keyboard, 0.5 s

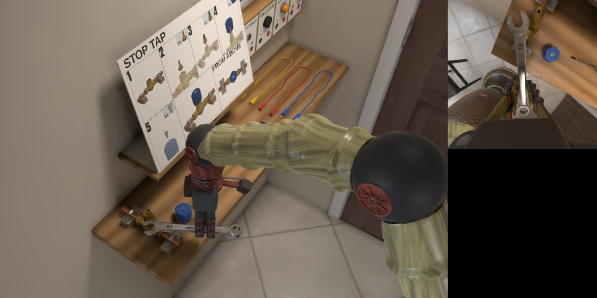R -16 942 613, -1 100 -1, 7 1 100, 18. Camera 1040, 2 74 67, 100 -3 0

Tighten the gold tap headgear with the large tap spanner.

> d30 f21 w103 q41 x10
